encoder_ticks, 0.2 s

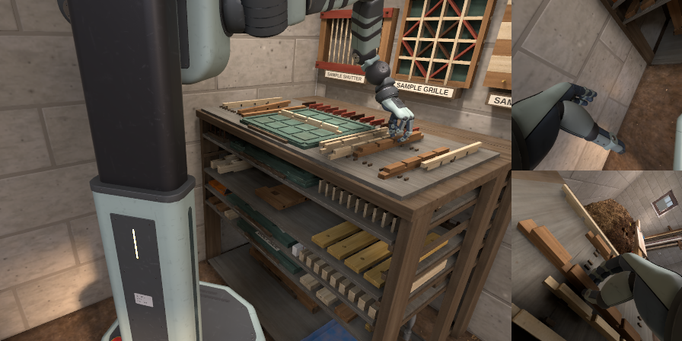R joints 118 46 4 85 64 -12 68, 332 -577 870, -1 -1 -100, -67 -75 1, 13, tips 13 24 104, 19 49 105, 6 49 105, -8 34 49. L joints 25 1 9 55 35 67 43, 156 257 491, 7 3 -100, -90 -42 -8, 81, tips 13 10 103, 18 -89 104, 3 -89 105, -11 -90 102. Torso joints 766. Base. Camera -657 -379 1150, 89 21 -40, 24 -97 3
3392,2574,2094,3015,2774,1907,2816,13,13,24,104,19,49,105,6,49,105,-8,34,49,2330,2058,2151,2669,2444,2807,2536,81,13,10,103,18,-89,104,3,-89,105,-11,-90,102,766,0,0,2048

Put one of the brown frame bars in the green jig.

3445,2576,2076,3035,2797,1900,2801,0,15,44,97,18,40,101,5,40,100,-8,35,48,2330,2058,2151,2668,2443,2807,2536,81,13,10,103,18,-89,104,3,-89,105,-11,-90,102,766,0,0,2048
